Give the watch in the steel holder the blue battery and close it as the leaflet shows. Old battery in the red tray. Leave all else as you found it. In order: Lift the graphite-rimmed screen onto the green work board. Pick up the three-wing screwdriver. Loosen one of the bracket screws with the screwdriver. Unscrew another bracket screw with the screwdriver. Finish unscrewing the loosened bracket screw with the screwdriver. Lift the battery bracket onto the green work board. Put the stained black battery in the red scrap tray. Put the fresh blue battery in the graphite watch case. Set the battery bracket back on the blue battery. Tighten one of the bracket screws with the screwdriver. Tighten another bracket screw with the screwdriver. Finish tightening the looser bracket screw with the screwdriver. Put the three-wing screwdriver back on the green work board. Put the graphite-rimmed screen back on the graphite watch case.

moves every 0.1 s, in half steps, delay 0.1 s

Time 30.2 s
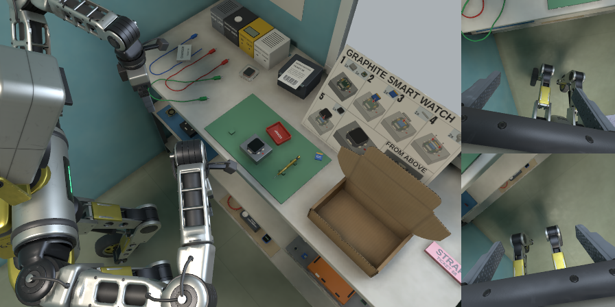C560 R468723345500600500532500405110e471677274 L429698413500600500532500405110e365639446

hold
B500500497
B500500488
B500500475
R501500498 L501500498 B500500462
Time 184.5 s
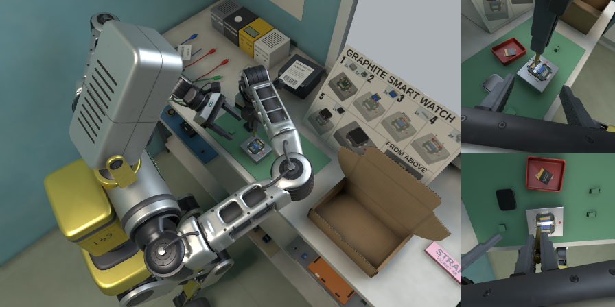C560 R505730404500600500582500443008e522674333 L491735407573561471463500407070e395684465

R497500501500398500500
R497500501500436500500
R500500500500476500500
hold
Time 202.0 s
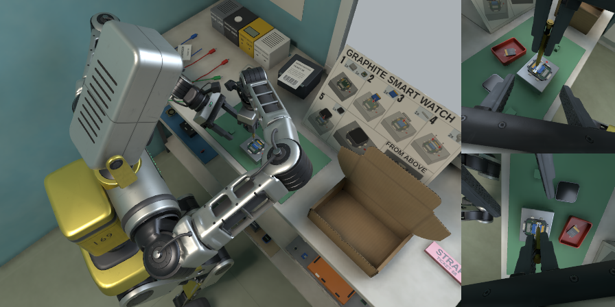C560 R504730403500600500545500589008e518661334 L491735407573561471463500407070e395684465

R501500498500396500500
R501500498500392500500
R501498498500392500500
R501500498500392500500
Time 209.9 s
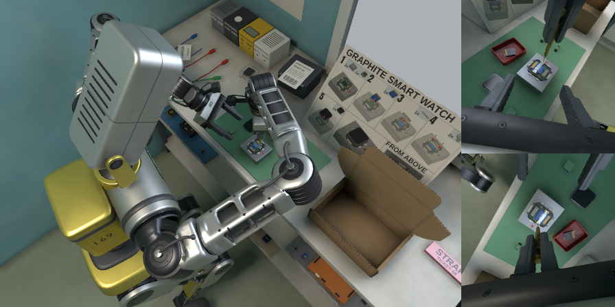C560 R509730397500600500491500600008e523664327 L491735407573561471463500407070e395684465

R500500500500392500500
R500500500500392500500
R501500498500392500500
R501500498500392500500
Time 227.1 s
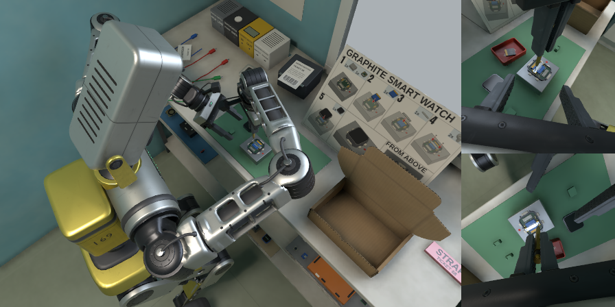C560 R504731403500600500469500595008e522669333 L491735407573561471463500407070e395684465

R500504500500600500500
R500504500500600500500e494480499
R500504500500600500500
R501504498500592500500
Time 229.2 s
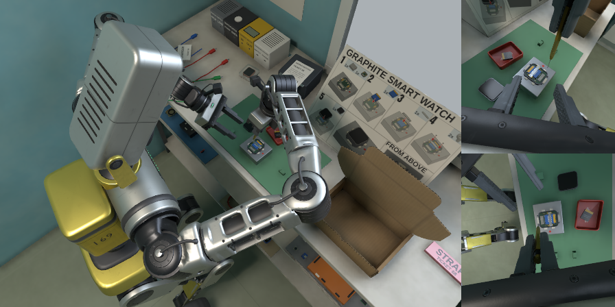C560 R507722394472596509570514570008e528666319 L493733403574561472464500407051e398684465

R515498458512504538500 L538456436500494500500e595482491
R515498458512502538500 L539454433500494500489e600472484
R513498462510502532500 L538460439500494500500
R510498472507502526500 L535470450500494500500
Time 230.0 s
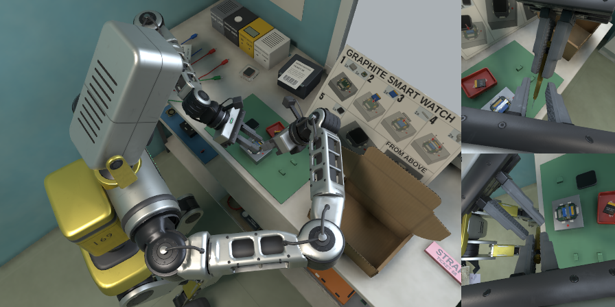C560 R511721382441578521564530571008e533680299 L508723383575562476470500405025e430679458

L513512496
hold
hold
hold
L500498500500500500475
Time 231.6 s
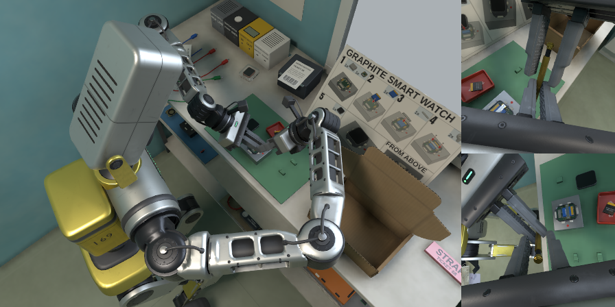C560 R512721382441578520564530570026e533680299 L511725382575561476470500405008e434681457

R527466491
R540448484
R543444468
R540452444
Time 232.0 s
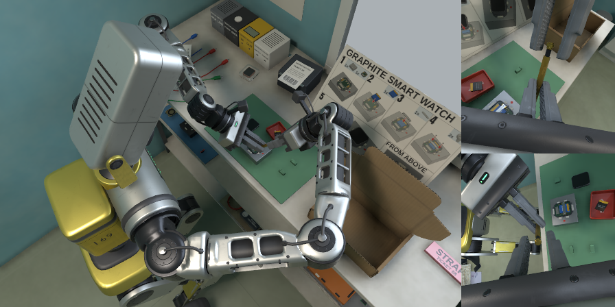C560 R518713379441578521564530571026e533677299 L511725382575561476470500405008e434681457

R533464423 L504504500499494506500
R528472411 L511510501497486514500
R527476408498498499500 L518516500496478521500
R526476410 L520518501494474524500
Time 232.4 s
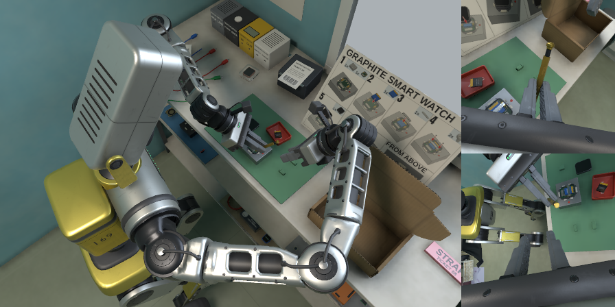C560 R525705363441578521564530570026e532674287 L512727382572566480477497403008e436680456

R524478414498500499500 L520520501495474527500
R522478419498500499500 L520520501495474527500
R517482432 L520518501496474525500
R511488452 L518518500494472524500
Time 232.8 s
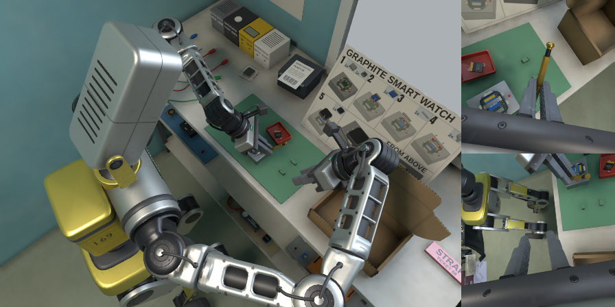C560 R530701345442579520565530570026e529674273 L517731383561579491497490401008e445678450

R508494472 L518518500493472526500
R504498488 L518518500495474527500
L518518500495474527500
L516518499494474524500
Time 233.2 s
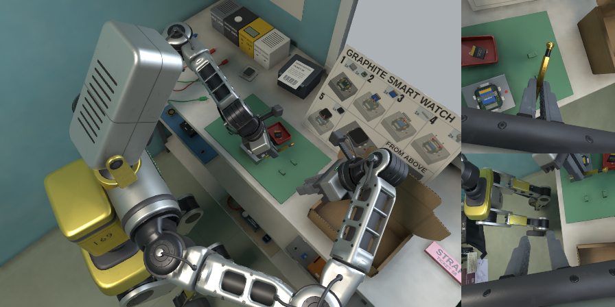C560 R532699339442579520564530570026e528674269 L520735383546589498519488403008e453678443

L517518498494474524500
L517518498495474527500
L517516498495474527500
L517516498494474524500
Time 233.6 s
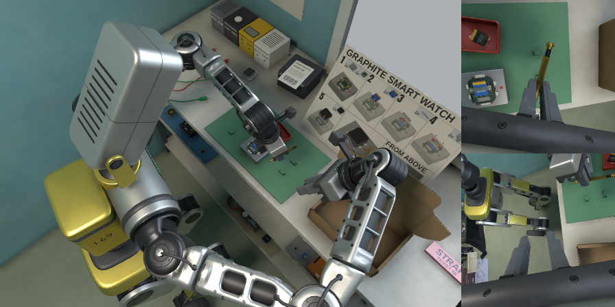C560 R532699339442579519564530570026e528674269 L524739382528596502540490409008e460680436

L517516498494474524500
L517518498496474525500
L515526497496476525500
L513538496496478521500
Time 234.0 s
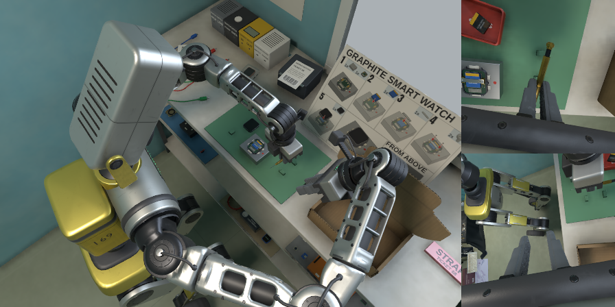C560 R532699339442579519564530570026e528674269 L528742382509600501559496419008e466682427

L508546497497484514500
L504542500
L500530500
L500514500
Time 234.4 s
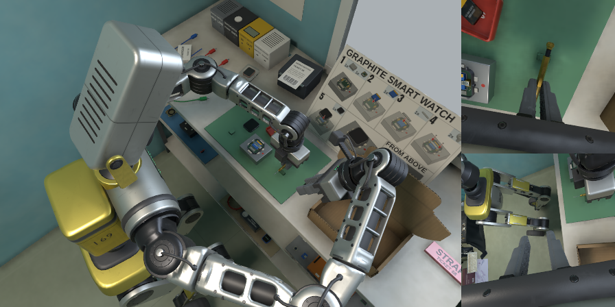C560 R532699339442579519564530570026e528674269 L529751381499600500566500425008e469688420

hold
hold
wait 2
L500510500
L500520500500498500500
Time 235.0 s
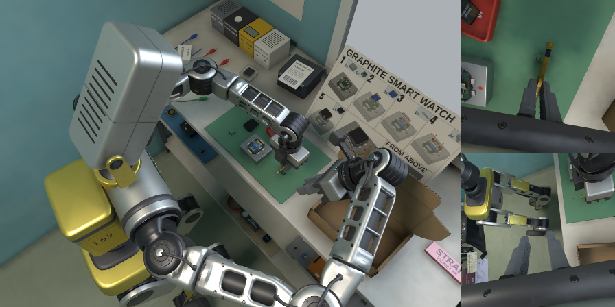C560 R532699339442579519564530570026e528674269 L529752381500600500566500425008e469689420

L500522500
L500514500
L501508498
L501502498500500500514
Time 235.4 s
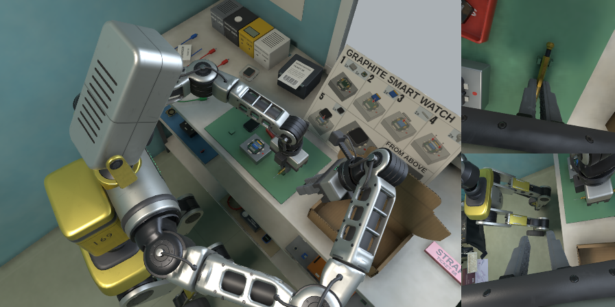C560 R532699339442579519564530570026e528674269 L529756381500600500567500425008e469691420

hold
hold
hold
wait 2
L500482500
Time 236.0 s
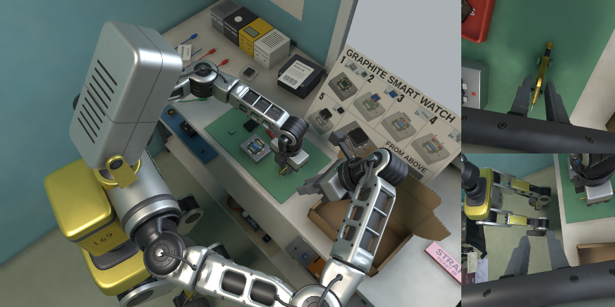C560 R532699339442579519564530570026e528674269 L529756381500600500567500425022e469691419

L498464504500500500505
L487454520
L473454543500500500509
L460470569
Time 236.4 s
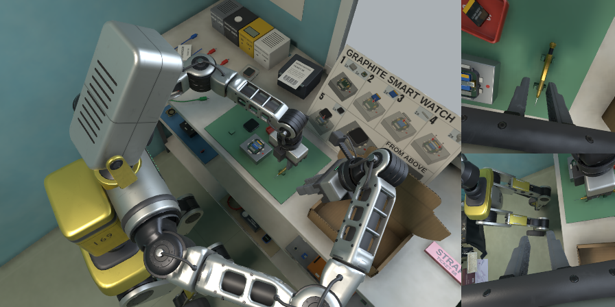C560 R532699339442579519564530570026e528674269 L528749384500600500566500425036e468688422

L448490588499500502509
L443500597499500502500
L443500597500500500509
L441500596
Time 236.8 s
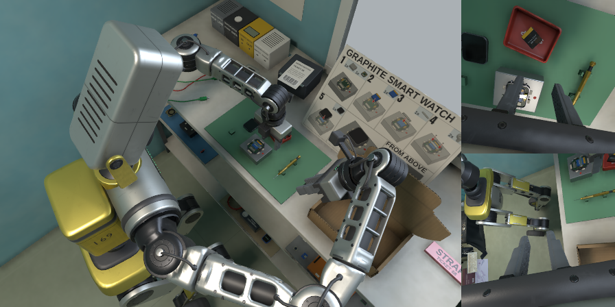C560 R532699339441579519564530570026e528674269 L517746402500600500567500425054e457685439

L442502594500500500506e430492561
L450508584
L460516569
L476530542501500503500
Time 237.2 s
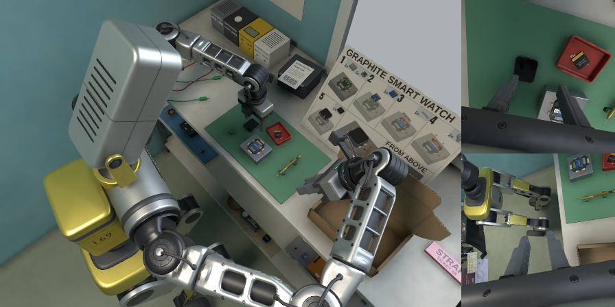C560 R532699339442579519564530570026e528674269 L505747421501600500566499425060e442684453

L492534516
L499524502
hold
hold
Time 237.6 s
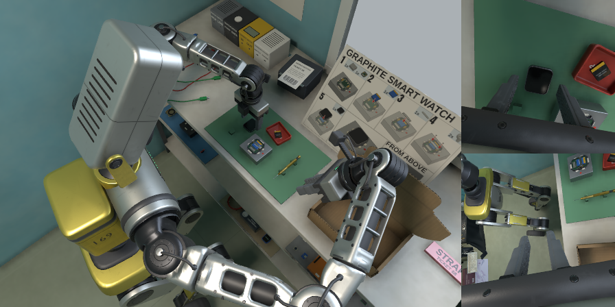C560 R532699339442579519564530570026e528674269 L503753425500600500566500425060e438687455

L500500500
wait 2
L500512500500500500491
L500522500
L500524500
L500520500
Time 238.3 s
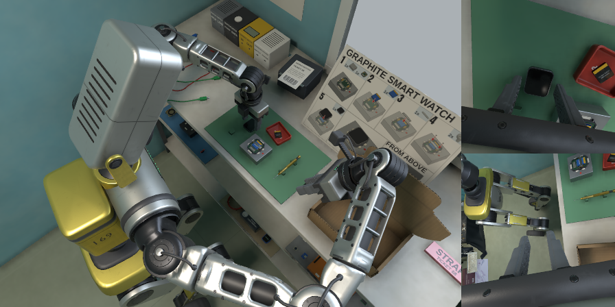C560 R532699339442579519564530570026e528674269 L503755425500600500566500425051e438688455

L500512500
hold
hold
L500500500500498500460
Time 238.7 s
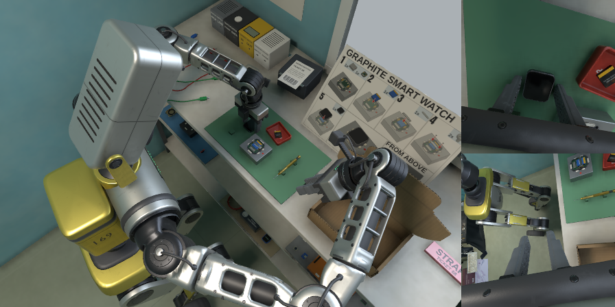C560 R532699339442579519564530570026e528674269 L503758425500600500566500425051e439689454

L500500500500500500460
L500500500500500500460
hold
hold
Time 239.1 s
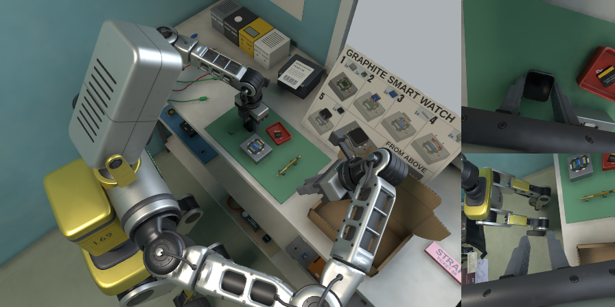C560 R532699339442579519564530570026e528674269 L503758425500600500567500426040e439689454

hold
L500482500
L500458500
L502430496
L500416487
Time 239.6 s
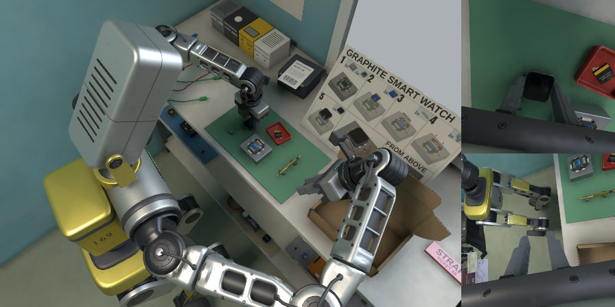C560 R532699339442579519564530570026e528674269 L503754425500600500567500426040e438687455

L505432451
L510462415
L513486401e553488462
L513498405500502500500e549492462
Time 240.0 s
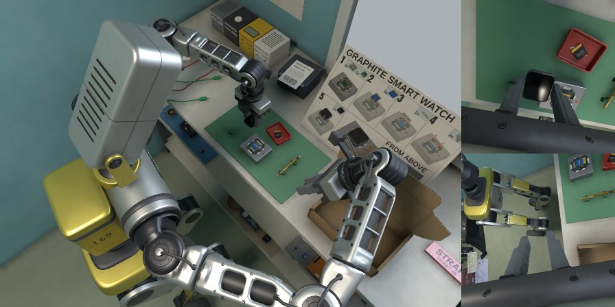C560 R532699339442579519564530570026e528674269 L504740415500600500567500426040e442681452

L509508430e535500471
L505514460e520506483
L501512485e508504493
hold
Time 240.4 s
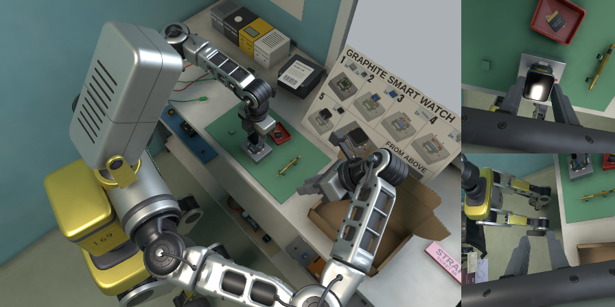C560 R532699339442579519564530570026e528674269 L506741400500600500566500425040e451681446

hold
L500498500
hold
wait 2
L501516498
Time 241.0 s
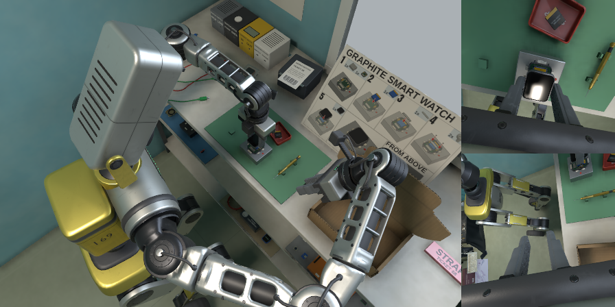C560 R532699339442579519564530570026e528674269 L506742400500600500566500425040e451681445

L499532497500502500500
L498534499
L500526500
L500514500
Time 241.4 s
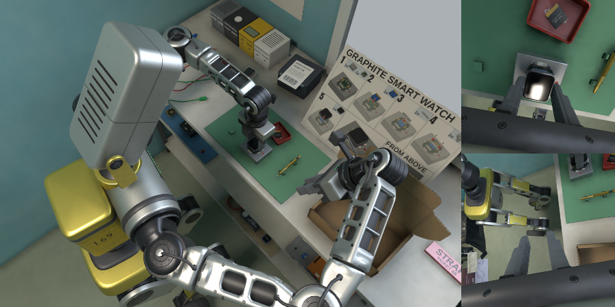C560 R532699339442579519564530570026e528674269 L506747399500600500565500424040e451683445

hold
L500500500
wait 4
L500502500
L500506500
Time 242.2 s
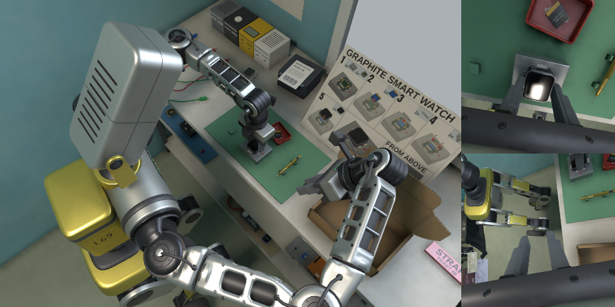C560 R532699339442579519564530570026e528674269 L506749399500600500566500424040e451684445

L500510500
L501510498
L501512498
L500516500
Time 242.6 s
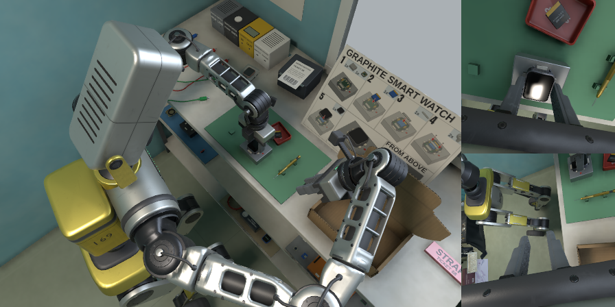C560 R531699339442579519564530570026e528674269 L506749399500600500566500424040e451685445

L498518499
L498522499
hold
hold
hold
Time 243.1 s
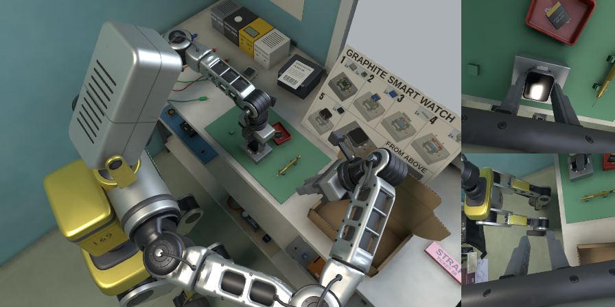C560 R531699339442579519564530570026e528674269 L506750399500600500566500424040e451685445

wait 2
L499514497
L499508497
L499500497
L499494497
hold
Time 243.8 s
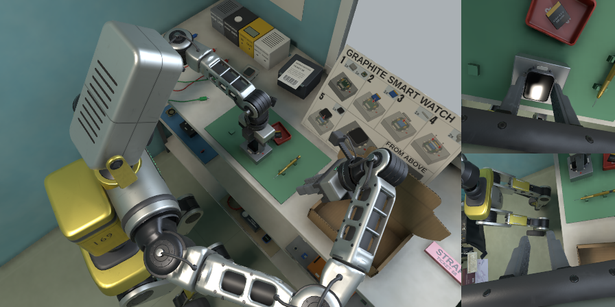C560 R532700339442579519564530570026e528674269 L506750399500600500566500424040e451685445

hold
L499492497
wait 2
L499494497
L499496497498500499518
hold
L500500500500500500500
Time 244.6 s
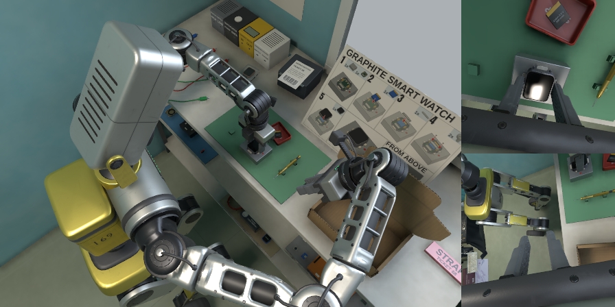C560 R532699339442579519564530570026e528674269 L506749399500600500565500424057e451685445

hold
L500498500
L500482500
L500460500
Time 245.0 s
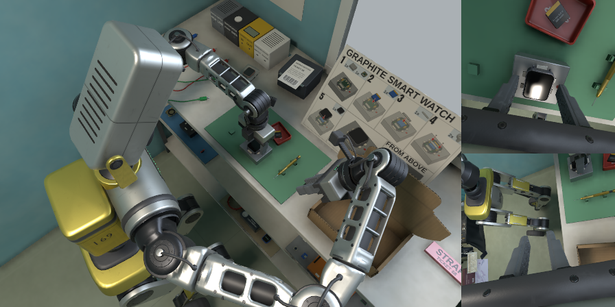C560 R532699339442579519564530570026e528674269 L506749399500600500565500424058e451685445

L497434501
L489416503
L463416515
L436430528
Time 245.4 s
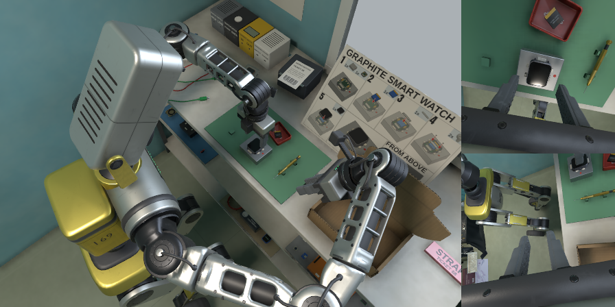C560 R532699339442579519564530570026e528674269 L505736399500600500565500424058e450678446

L418444536
L413452538499498502500
L412456535
L418462532e424480530
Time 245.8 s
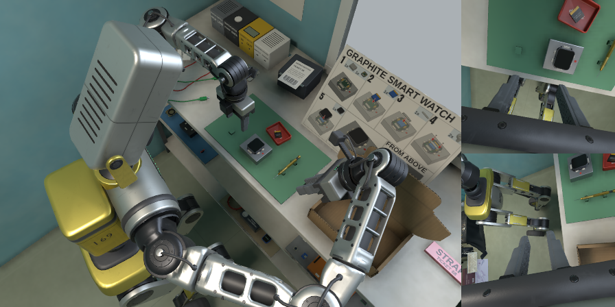C560 R532699339441579519564530570026e528674269 L489723406501600500566499425058e436673455

L437470526
L460480517
L479492510
L494498503
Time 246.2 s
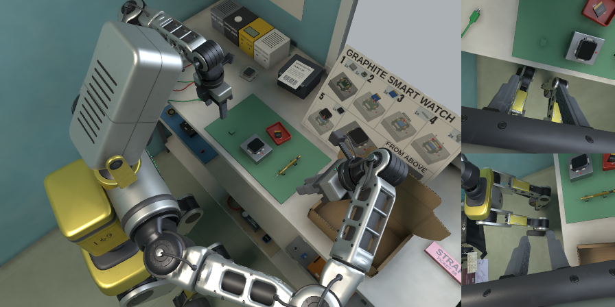C560 R532699339442579519564530570026e528674269 L476716412501600499566499425058e422670460

hold
hold
hold
hold
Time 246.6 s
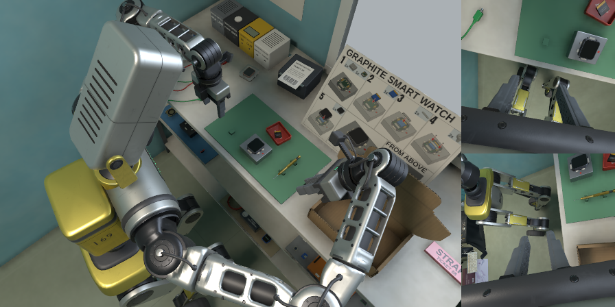C560 R532699339442579519564530570026e528674269 L475716412500600499566500425058e422670460

L500500500
hold
hold
hold
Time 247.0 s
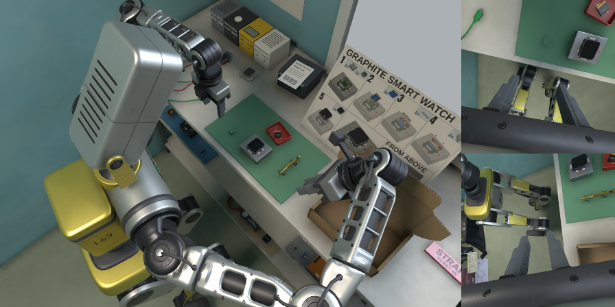C560 R532699339442579519564530570026e528674269 L475716412500600499566500425058e422670460

hold
hold
hold
hold
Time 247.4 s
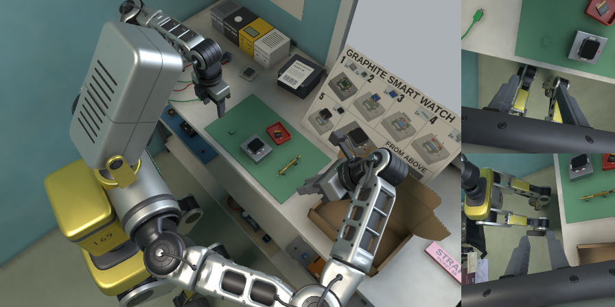C560 R532699339442579519564530570026e528674269 L475716412500600499566500425058e422670460

done
